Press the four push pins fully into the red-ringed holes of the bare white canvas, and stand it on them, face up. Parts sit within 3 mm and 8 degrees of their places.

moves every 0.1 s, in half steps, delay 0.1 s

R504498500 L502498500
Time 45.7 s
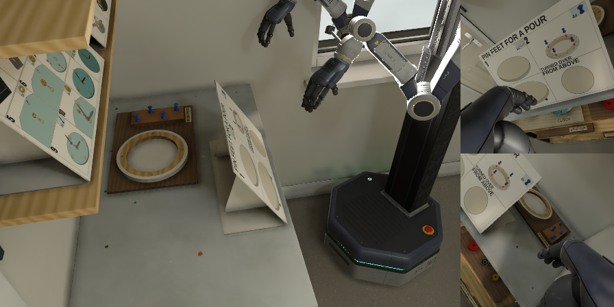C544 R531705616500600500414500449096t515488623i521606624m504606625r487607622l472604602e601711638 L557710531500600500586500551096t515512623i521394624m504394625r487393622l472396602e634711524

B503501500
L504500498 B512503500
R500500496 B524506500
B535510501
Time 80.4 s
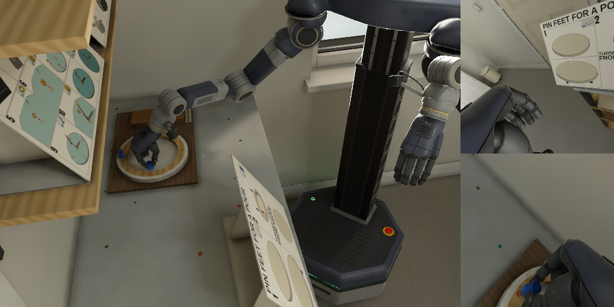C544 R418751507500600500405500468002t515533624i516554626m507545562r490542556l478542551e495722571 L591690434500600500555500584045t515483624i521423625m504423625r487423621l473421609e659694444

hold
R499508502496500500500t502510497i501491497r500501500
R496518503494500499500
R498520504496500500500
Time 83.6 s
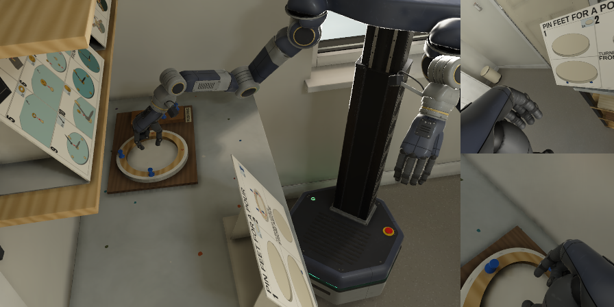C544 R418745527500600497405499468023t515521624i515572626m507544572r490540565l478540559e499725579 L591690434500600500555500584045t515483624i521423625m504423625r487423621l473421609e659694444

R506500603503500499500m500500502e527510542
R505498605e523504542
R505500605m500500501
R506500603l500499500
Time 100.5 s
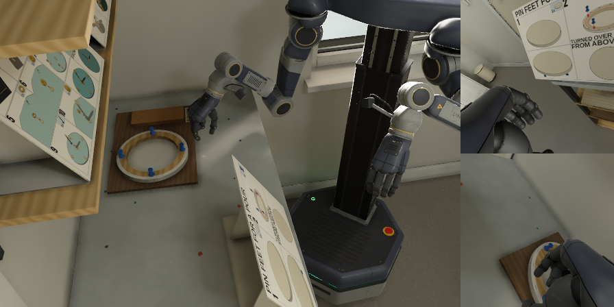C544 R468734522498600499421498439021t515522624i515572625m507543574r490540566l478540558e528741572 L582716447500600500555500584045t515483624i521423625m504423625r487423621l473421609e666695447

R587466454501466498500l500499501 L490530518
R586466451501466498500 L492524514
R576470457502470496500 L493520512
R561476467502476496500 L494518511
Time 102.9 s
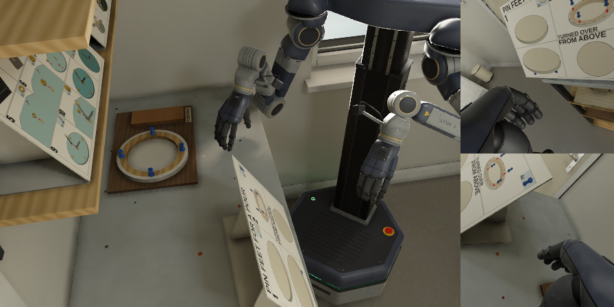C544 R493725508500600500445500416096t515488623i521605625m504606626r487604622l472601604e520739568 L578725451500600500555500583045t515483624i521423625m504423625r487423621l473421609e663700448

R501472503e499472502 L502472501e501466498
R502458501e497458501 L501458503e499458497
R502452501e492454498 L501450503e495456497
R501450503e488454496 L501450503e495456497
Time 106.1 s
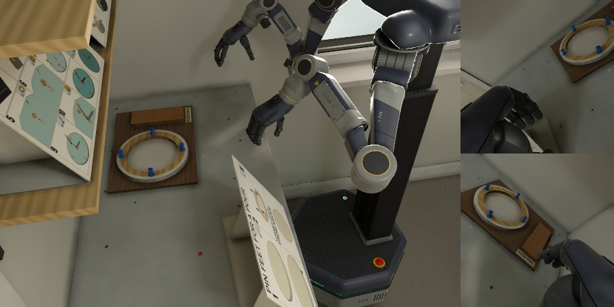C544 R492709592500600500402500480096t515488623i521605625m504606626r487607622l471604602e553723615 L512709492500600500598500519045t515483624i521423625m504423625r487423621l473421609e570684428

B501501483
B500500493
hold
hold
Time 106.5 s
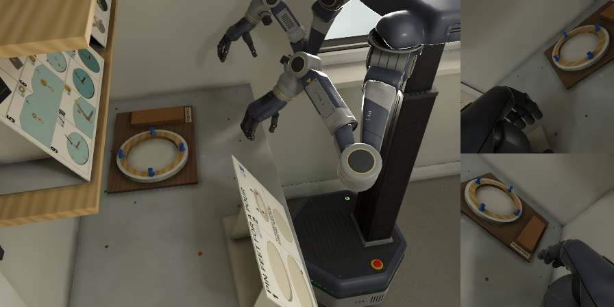C544 R494709597500600500401500485096t515488623i521605625m504606626r487607622l471604602e557723617 L510709495500600500599500515045t515483624i521423625m504423625r487423621l473421609e563684430

hold
hold
R484512484500496500500t500503501i500496501m500496500r500496500l501497502
R465524468500492500500t500510502i500495501m500489500r500489500l501492504
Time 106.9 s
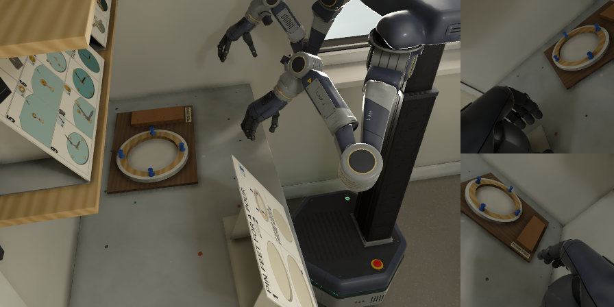C544 R494710597500600500401500484096t515488623i521605625m504606626r487606622l472604602e557723617 L510709495500600500599500515045t515483624i521423625m504423625r487423621l473421609e563684430

R452534453500490500500t500510501i500496500
R443540446500488500500t500505500m500496500r500497499l500498501
R438542444501486502500t500502500m500499500r500499500l500499500
R437542442499486503500
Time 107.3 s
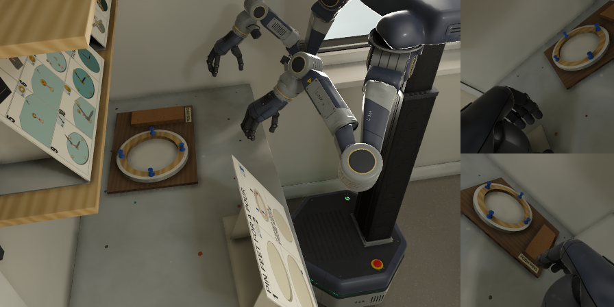C544 R482718586501600500403501476083t515498624i520595627m504596626r487597622l472598606e554723616 L510709495500600500599500515045t515483624i521423625m504423625r487423621l473421609e563684430

R437542442499486503500t500501500
R438542444499486503500
R438544444499486503500t500502500i501507498l500500501
R438542444499486503500t500499500i501506498
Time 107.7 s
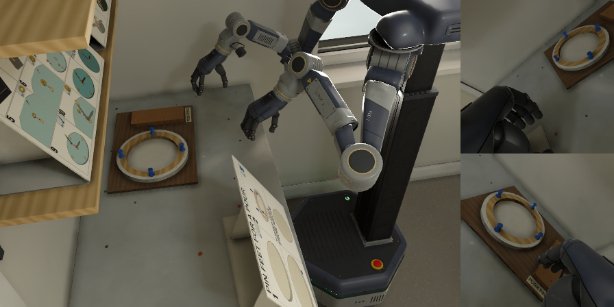C544 R468727573501600500406501465082t515499625i520595627m504596626r488596622l472597606e548721614 L510709495500600500599500515045t515483624i521423625m504423625r487423621l473421609e563684430

R440540445499486503500t500499500i500504499e454478497
R441540447498488501500i500502499
R444538450498488501500i500502499
R447536451499488503500i500502499
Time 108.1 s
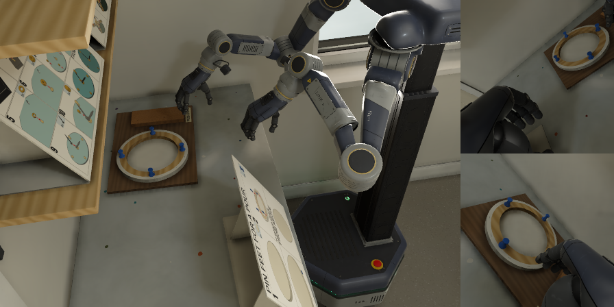C544 R454737560501600500410501456083t515498625i521596627m504596626r488596622l472596606e538716613 L510709495500600500599500515045t515483624i521423625m504423625r487423621l473421609e563684430

R445534454499488503500
R447534453499488503500t500501500i500508498
R454530459499490503500t500506501i500506499m500499500
R463524467499492503500t500509501i500503499m500498500
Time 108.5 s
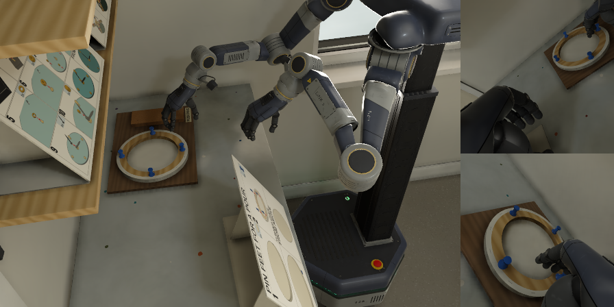C544 R443745550501600500415501448084t515499625i521599626m504596626r488596622l472596606e528711608 L510709495500600500599500515045t515483624i521423625m504423625r487423621l473421609e563684430

R479512482
R494502496t500495499i500497499m500500499
Rm500501500
Ri500497499
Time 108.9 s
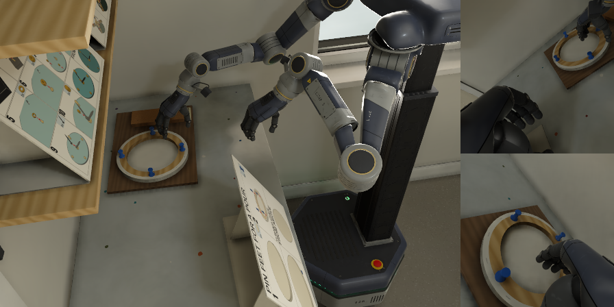C544 R439748546500600500416500445078t515503625i521597626m504594625r488596622l472596606e524707605 L510709495500600500599500515045t515483624i521423625m504423625r487423621l473421609e563684430

hold
hold
hold
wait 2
R501518504t500505500i500494500m500495500r500496500l500498501
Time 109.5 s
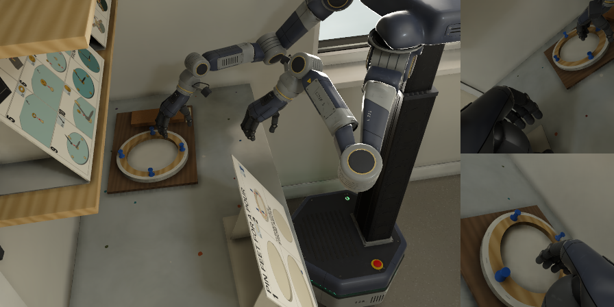C544 R439748546500600500416500446082t515498624i521595625m504595626r488596622l472596606e524708605 L510709495500600500599500515045t515483624i521423625m504423625r487423621l473421609e563684430

R501538504
R503544503500498500500t500505500i500494500r500496500l500498501
R501538502t500505500i500494500m500495500r500496500l500496502
R501534502t500505500i500494500m500495500r500496500l500496502
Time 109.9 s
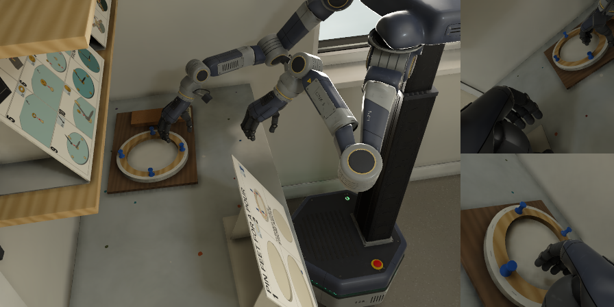C544 R439755547500600500417500445071t515504624i521588625m504591626r488592622l472594607e525709604 L510709495500600500599500515045t515483624i521423625m504423625r487423621l473421609e563684430

R503528501t500505500i500494500m500495500r500496500l500496501
R504524501t500504500i501494500m500495500r500496500l500495501
R503520501t500504500i501495500m500495500r500496500l500496500
R503512501t500504500i500495500m500495500r500496500l500500499
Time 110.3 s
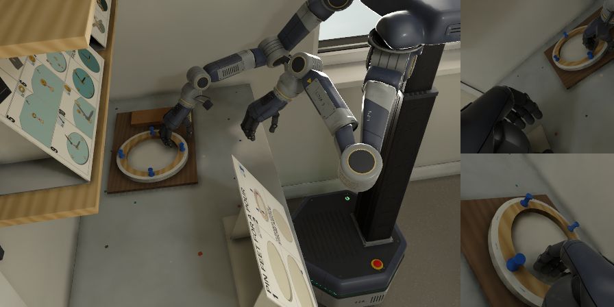C544 R439762547500600500417500445058t515509624i521580625m504584626r488587622l473585610e526710603 L510709495500600500599500515045t515483624i521423625m504423625r487423621l473421609e563684430

Rt500504500i500495500m500495500r500495500l499502499
Rt500504500i500495500m500495500r500495500l499503498
Rt500504500i500496500m500494500r500495500l499503498
Rt500504500i500496500m500494500r500495500l499505498
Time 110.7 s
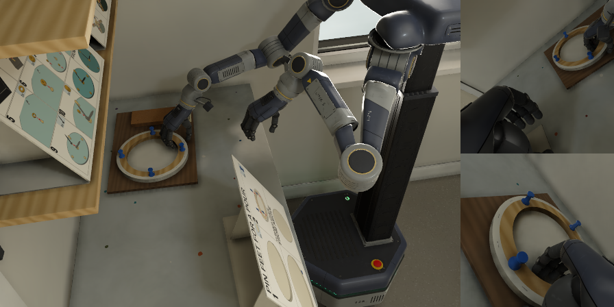C544 R439763547500600500417500445047t515514624i521574625m504578626r488581622l473582611e526710603 L510709495500600500599500515045t515483624i521423625m504423625r487423621l473421609e563684430

Rt500504500i500496500m500494500r500495500l499508498
Rt500504500i500496500m500494500r500495500
Rt500504500i500496500m500494500r500494500
Rt500504500i500501500m500494500r500494500
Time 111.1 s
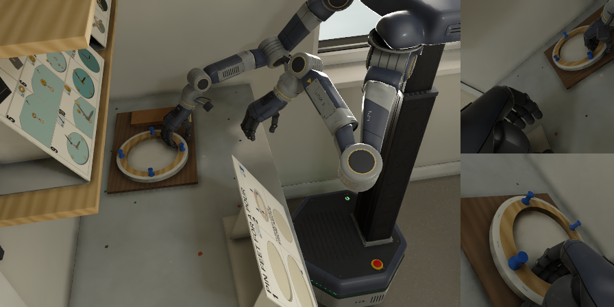C544 R439763547500600500417500445037t515519624i521571625m504571626r488574622l472589609e526710603 L510709495500600500599500515045t515483624i521423625m504423625r487423621l473421609e563684430

Rt500504500m500500499r500494500
Rt500504500r500497500
Rt501514497i500491498m500494498r500497499
Rt503530490i499483495m500489497r500494498l500499500
Rt505541482i499478493m500486496r500492498l500498501
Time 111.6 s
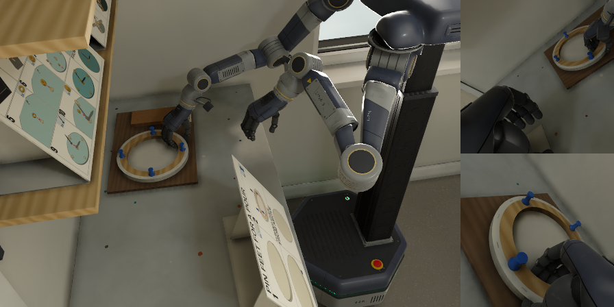C544 R439763547500600500417500445032t515522624i521570625m504569625r488571622l472590609e526710603 L510709495500600500599500515045t515483624i521423625m504423625r487423621l473421609e563684430

hold
Ri499479494m500486496l500498501
R501494502m500486495l500499500 L501498502500502500500t500503500i500498500m500497500r500497500l500497500
R501474502i500478493 L494492506497514503500
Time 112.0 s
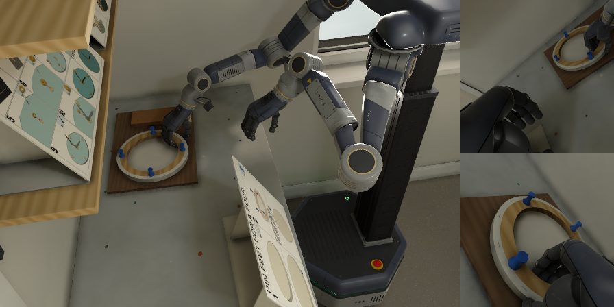C544 R439763547500600500417500444029t515524624i520568625m504568625r487570622l472588610e526710603 L510709495500600500599500515045t515483624i521423625m504423625r487423621l473421609e563684430

R503450501t504539483l500501500 L487484511496526506500m500498500
R509434497493504498500e495492515 L484480514496532506500
R520428491483506495500 L484478514496532506500
R531440487475508494500t500538483i500476491r501493498 L484478514496532508500
